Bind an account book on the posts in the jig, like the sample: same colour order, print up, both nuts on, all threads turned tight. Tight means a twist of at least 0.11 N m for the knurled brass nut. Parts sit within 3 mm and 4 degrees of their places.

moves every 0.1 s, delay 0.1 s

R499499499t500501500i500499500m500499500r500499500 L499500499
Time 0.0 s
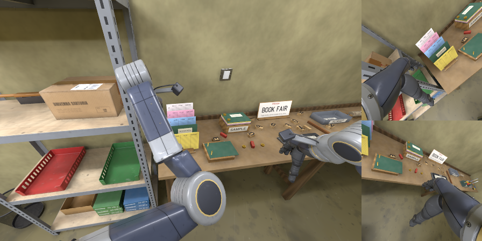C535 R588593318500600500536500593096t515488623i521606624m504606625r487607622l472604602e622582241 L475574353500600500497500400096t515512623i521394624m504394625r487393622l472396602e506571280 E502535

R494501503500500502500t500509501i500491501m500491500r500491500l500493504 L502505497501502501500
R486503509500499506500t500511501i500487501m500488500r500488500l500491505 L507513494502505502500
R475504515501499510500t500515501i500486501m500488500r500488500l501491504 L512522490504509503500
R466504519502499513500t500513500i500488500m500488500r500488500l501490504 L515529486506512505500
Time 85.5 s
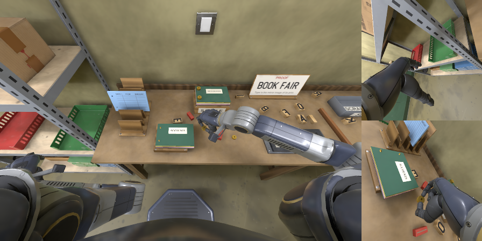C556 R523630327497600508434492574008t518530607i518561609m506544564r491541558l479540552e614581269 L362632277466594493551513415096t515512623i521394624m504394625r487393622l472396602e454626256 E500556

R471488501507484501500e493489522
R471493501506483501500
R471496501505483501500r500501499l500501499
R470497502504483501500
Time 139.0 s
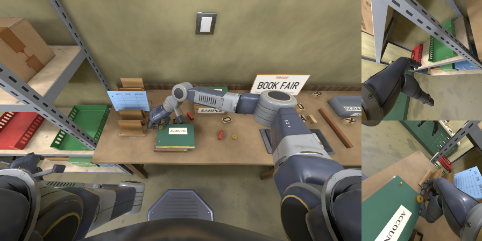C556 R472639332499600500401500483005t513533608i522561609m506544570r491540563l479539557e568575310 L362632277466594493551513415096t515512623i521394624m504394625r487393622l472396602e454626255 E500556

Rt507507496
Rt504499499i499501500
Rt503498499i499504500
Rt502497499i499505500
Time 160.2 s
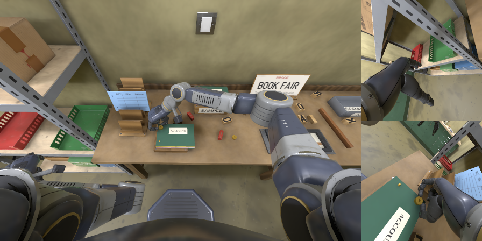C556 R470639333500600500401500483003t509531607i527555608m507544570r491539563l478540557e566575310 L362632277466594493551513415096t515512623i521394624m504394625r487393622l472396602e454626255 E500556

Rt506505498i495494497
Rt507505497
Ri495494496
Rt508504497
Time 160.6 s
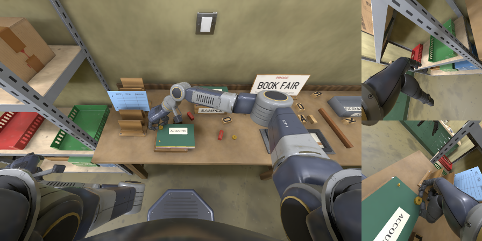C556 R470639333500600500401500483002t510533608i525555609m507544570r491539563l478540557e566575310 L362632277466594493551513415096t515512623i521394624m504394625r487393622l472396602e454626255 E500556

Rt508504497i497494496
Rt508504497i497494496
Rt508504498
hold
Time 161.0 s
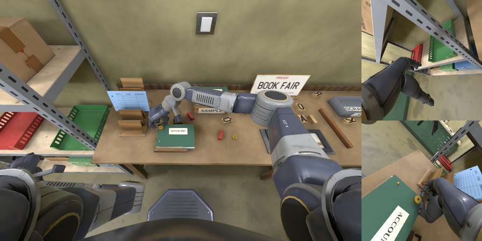C556 R471639333500600500401500483001t514533607i520554608m507544570r491539563l478540557e566575310 L362632276466594493551512415096t515512623i521394624m504394625r487393622l472396602e454626255 E500556

Rt505494501i499505502
Rt506492501i499508502
Rt505493500i499509501
Rt501496500i502505500
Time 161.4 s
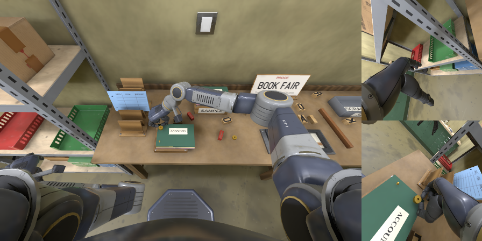C556 R471639333500600500401500483006t515529608i518557609m507544570r491539563l478540557e566575310 L362632276466594493551513415096t515512623i521394624m504394625r487393622l472396602e454626255 E500556

Rt495500500i507501500
Rt491502500i510497500
Rt491503500i508496500
Rt496504499i503494499
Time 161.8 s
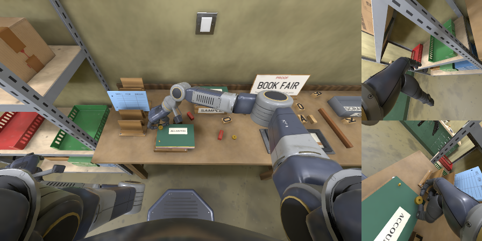C556 R470639333500600500401500483012t512526608i525561609m507544570r491539563l478540557e566575310 L362632276466594493551513415096t515512623i521394624m504394625r487393622l472396602e454626255 E500556

Rt502507499i498492498
Rt506510498i495491497
Rt506507499i495493497
hold
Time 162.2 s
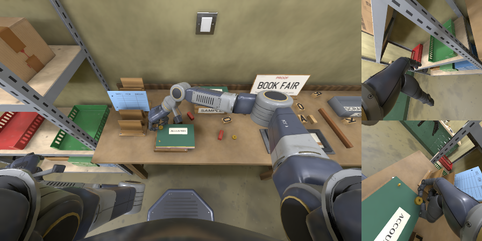C556 R470639333500600500401500483003t509531608i527555609m507544570r491539563l478540557e566575310 L362632277466594493551513415096t515512623i521394624m504394625r487393622l472396602e454626255 E500556

Rt507505498
Rt507505497i496494496
Rt508504497i496494496
Rt508504497i496494496
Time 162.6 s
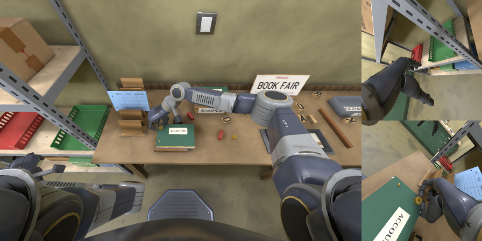C556 R470639333500600500401500483002t511532608i525556609m507544570r491539563l478540557e566575310 L362632277466594493551513415096t515512623i521394624m504394625r487393622l472396602e454626255 E500556

Rt508504497i497494496
Rt508504497
hold
Rt505495500i498503501
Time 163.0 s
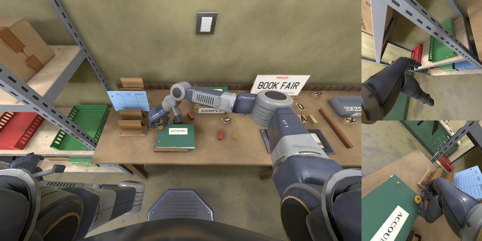C556 R471639333500600500401500483001t514533608i520554608m507544570r491539563l478540557e566575310 L362632276466594493551512415096t515512623i521394624m504394625r487393622l472396602e454626255 E500556

Rt505493500i498507501
Rt505493501i498508502
Rt503496500i501506500
Rt498498500i505502500
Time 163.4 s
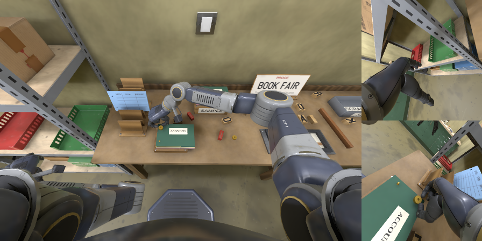C556 R470639333500600500401500483009t515528607i518560609m507544570r491539563l478540557e566575310 L362632276466594493551513415096t515512623i521394624m504394625r487393622l472396602e454626255 E500556

Rt493501500i509498500
Rt491502500i509496500
Rt494504500i505495500
Rt500506499i499493498
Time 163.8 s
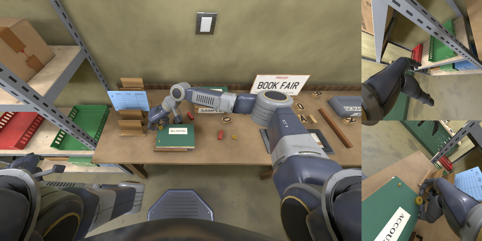C556 R470639333500600500401500483010t510527608i527560609m507544570r491539563l478540557e566575310 L362632276466594493551513415096t515512623i521394624m504394625r487393622l472396602e454626255 E500556

Rt505509498i496491497
Rt506509498i495491497
Rt506505499i496493497
hold
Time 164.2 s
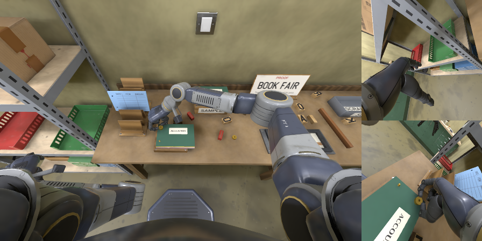C556 R470639333500600500401500483002t509532608i527555609m507544570r491539563l478540557e566575310 L362632277466594493551513415096t515512623i521394624m504394625r487393622l472396602e454626255 E500556

Rt507505498i495494496
Rt507504497
Rt508504497i494494496
Rt509504497
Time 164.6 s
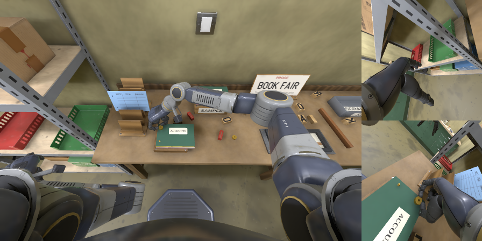C556 R470639333500600500401500483002t511533608i525555610m507544570r491539563l478540557e566575310 L362632277466594493551513415096t515512623i521394624m504394625r487393622l472396602e454626255 E500556

Ri496494496
Rt508504498
hold
Rt505494500i499506501
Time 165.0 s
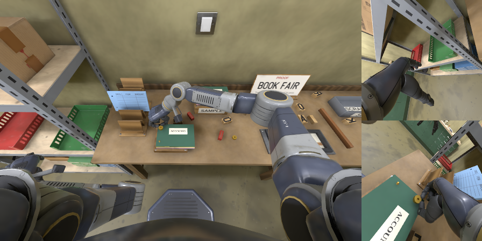C556 R471639333500600500401500483000t514533607i519553608m507544570r491539563l478540557e566575310 L362632276466594493551512415096t515512623i521394624m504394625r487393622l472396602e454626255 E500556

Rt506492500i499509501
Rt504493501
Rt500497501i503504501
Rt495500500i508500500
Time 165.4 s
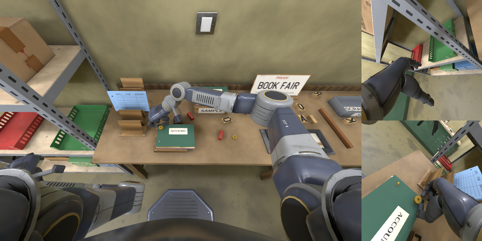C556 R471639333500600500401500483011t516527607i518561609m507544570r491539563l478540557e566575310 L362632276466594493551513415096t515512623i521394624m504394625r487393622l472396602e454626255 E500556

Rt491502500i510497500
Rt493503500i507496500
Rt498505499i502494499
Rt503508499i497492498
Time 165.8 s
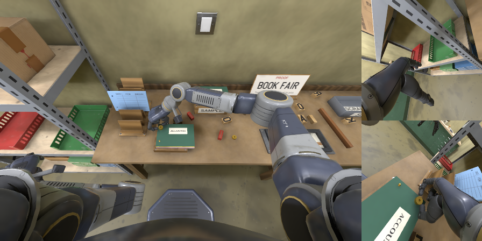C556 R470639333500600500401500483009t508527608i528559609m507544570r491539563l478540557e566575310 L362632277466594493551513415096t515512623i521394624m504394625r487393622l472396602e454626255 E500556

Rt505509498i494490497
Rt506506499i495493497
Rt506505498
Rt507505498
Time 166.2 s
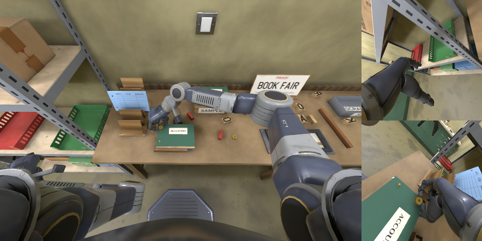C556 R470639333500600500401500483002t509532608i526555609m507544570r491539563l478540557e566575310 L362632277466594493551513415096t515512623i521394624m504394625r487393622l472396602e454626255 E500556

Rt507505497i496494496
Rt508505497
Rt508504497i496494496
Rt508504497i497494496
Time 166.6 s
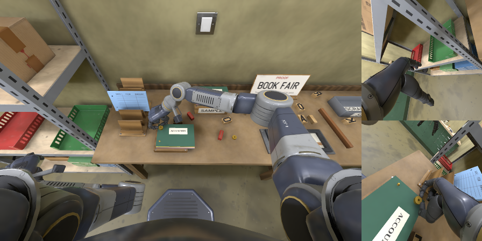C556 R470639333500600500401500483002t512533608i523556609m507544570r491539563l478540557e566575310 L362632276466594493551513415096t515512623i521394624m504394625r487393622l472396602e454626255 E500556

Rt508504497
hold
Rt505495500i499505501
Rt505493501i499508502
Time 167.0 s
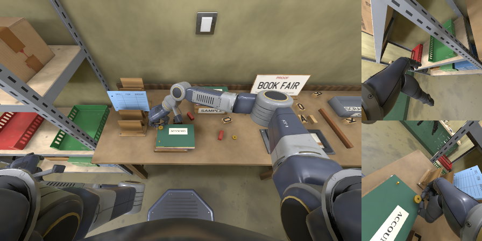C556 R471639333500600500401500483000t515533607i519553607m507544570r491539563l478540557e566575310 L362632276466594493551512415096t515512623i521394624m504394625r487393622l472396602e454626255 E500556

Rt505492501i499509502
Rt502496500i501505500
Rt497498500i506501500
Rt492502500i510498500
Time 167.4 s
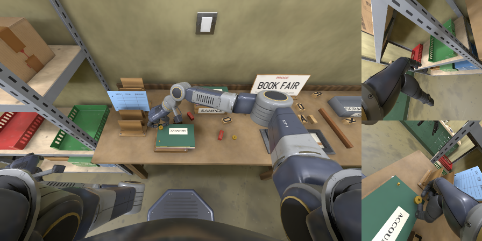C556 R471639333500600500401500483013t517525608i518562609m507544570r491539563l478540557e566575310 L362632276466594493551513415096t515512623i521394624m504394625r487393622l472396602e454626255 E500556

Rt491503500i509497500
Rt495504499i504495499
Rt501507499i498492498
Rt505509498i495490497
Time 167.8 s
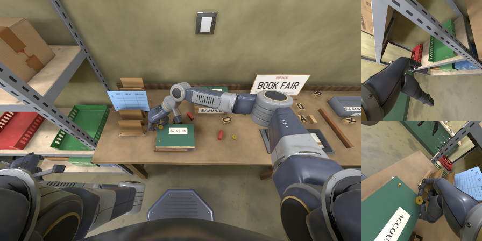C556 R470639333500600500401500483009t508528608i529559609m507544570r491539563l478540557e566575310 L362632277466594493551513415096t515512623i521394624m504394625r487393622l472396602e454626255 E500556

Rt507507499
Ri496494497
Rt506505498
Rt507505497i495494496
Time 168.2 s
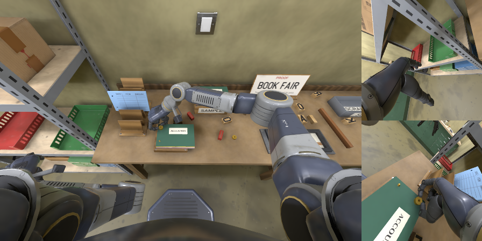C556 R470639333500600500401500483002t510532608i526555609m507544570r491539563l478540557e566575310 L362632277466594493551513415096t515512623i521394624m504394625r487393622l472396602e454626255 E500556

Rt508504497i495494496
Ri495494496
Rt508504497i496494496
Rt508504497
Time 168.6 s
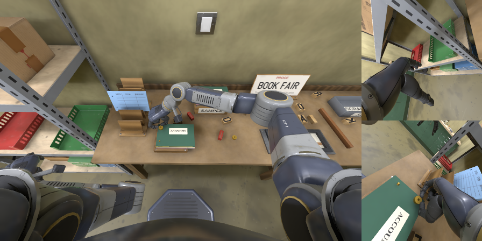C556 R471639333500600500401500483001t513533608i521555609m507544570r491539563l478540557e566575310 L362632276466594493551512415096t515512623i521394624m504394625r487393622l472396602e454626255 E500556

Ri499495498
Rt505495501i499504502
Rt505493501i499507502
Rt506492500i499509501
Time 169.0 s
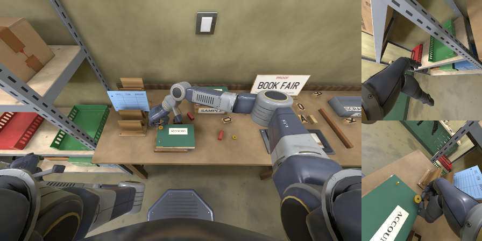C556 R471639333500600500401500483003t515531608i519555608m507544570r491539563l478540557e566575310 L362632276466594493551513415096t515512623i521394624m504394625r487393622l472396602e454626255 E500556

Rt504495500
Rt499498500i504502500
Rt492501500i508499500
Rt490503500i510496500
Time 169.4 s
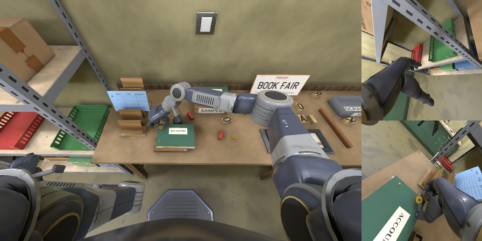C556 R470639333500600500401500483013t516525608i520562609m507544570r491539563l478540557e566575310 L362632276466594493551513415096t515512623i521394624m504394625r487393622l472396602e454626255 E500556

Rt493504500i506496500
Rt499506499i501493499
Rt504509498i496491497
Rt506510498i495490497
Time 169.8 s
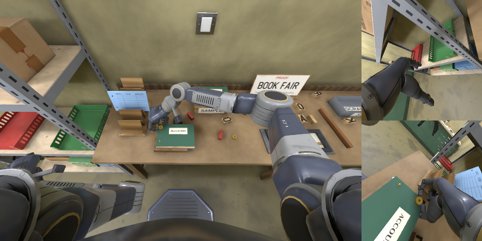C556 R470639333500600500401500483005t508530608i527556609m507544570r491539563l478540557e566575310 L362632277466594493551513415096t515512623i521394624m504394625r487393622l472396602e454626255 E500556

Rt506506499i496493497
hold
Rt507505497i495494495
hold
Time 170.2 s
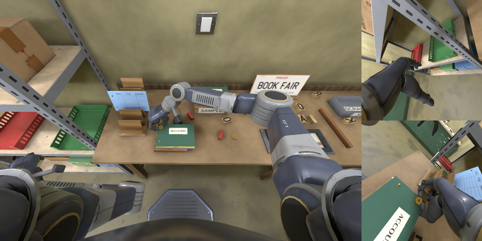C556 R470639333500600500401500483002t510532608i527555610m507544570r491539563l478540557e566575310 L362632277466594493551513415096t515512623i521394624m504394625r487393622l472396602e454626255 E500556

Rt508504497i494494495
Rt509504497i496494496
Ri497494496
Rt508504497i499495497
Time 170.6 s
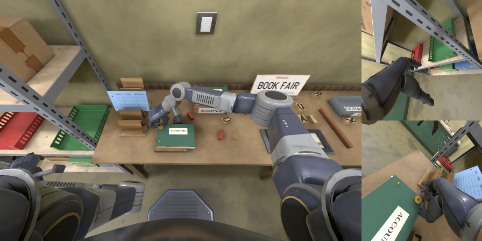C556 R471639333500600500401500483001t514533608i521555608m507544570r491539563l478540557e566575310 L362632276466594493551512415096t515512623i521394624m504394625r487393622l472396602e454626255 E500556

Ri499496498
Rt505494501i498505502
Rt505492501i498508502
hold
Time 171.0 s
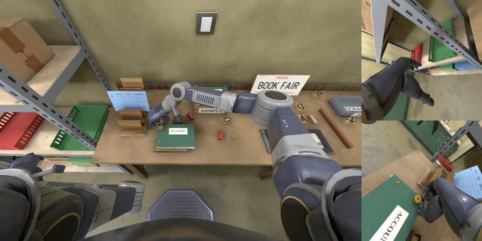C556 R471639333500600500401500483003t515531608i519555608m507544570r491539563l478540557e566575310 L362632276466594493551513415096t515512623i521394624m504394625r487393622l472396602e454626255 E500556

Rt501496500i502505500
Rt495500500i507501500
Rt491502500i511498500
Rt491503500i508496500
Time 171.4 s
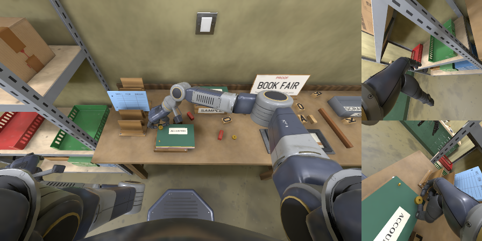C556 R470639333500600500401500483012t514525608i522562609m507544570r491539563l478540557e566575310 L362632276466594493551513415096t515512623i521394624m504394625r487393622l472396602e454626255 E500556

Rt496504499i503494499
Rt502507498i497492497
Rt506510498i495490497
Rt507507499
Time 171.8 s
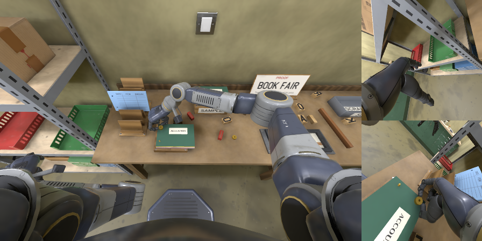C556 R470639333500600500401500483003t509531607i527555608m507544570r491539563l478540557e566575310 L362632277466594493551513415096t515512623i521394624m504394625r487393622l472396602e454626255 E500556

Ri496494497
Rt506505498i495494496
Rt507505497
Rt508505497i495494496
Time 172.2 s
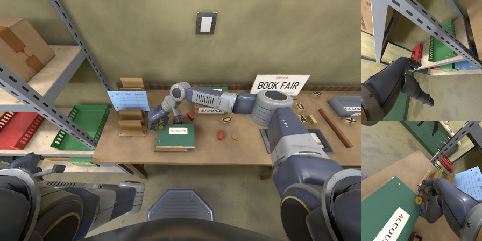C556 R470639333500600500401500483002t510532608i525555610m507544570r491539563l478540557e566575310 L362632277466594493551513415096t515512623i521394624m504394625r487393622l472396602e454626255 E500556

Rt508504497
Rt508504497i496494496
Rt508504497
Rt507504497
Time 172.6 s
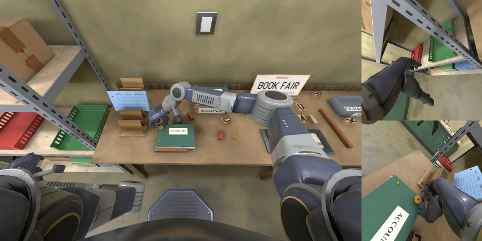C556 R471639333500600500401500483001t514533608i520554608m507544570r491539563l478540557e566575310 L362632276466594493551512415096t515512623i521394624m504394625r487393622l472396602e454626255 E500556

Rt505495500i499504501
Rt506493500i499507501
Rt506492501i499509502
Rt503496501i501506501
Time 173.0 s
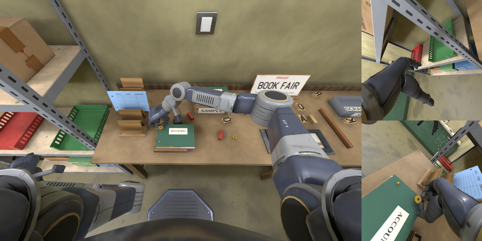C556 R471639333500600500401500483008t515528607i518558609m507544570r491539563l478540557e566575310 L362632276466594493551513415096t515512623i521394624m504394625r487393622l472396602e454626255 E500556

Rt498498501i505502500
Rt494500501i509498500
Rt492501500i509497499
Rt495503500i505496500
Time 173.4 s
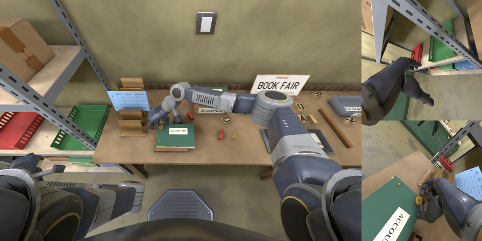C556 R470639333500600500401500483011t511526608i525561609m507544570r491539563l478540557e566575310 L362632276466594493551513415096t515512623i521394624m504394625r487393622l472396602e454626255 E500556

Rt500506499i499493498
Rt505509498i496491497
Rt506509498i495491497
Rt506506498
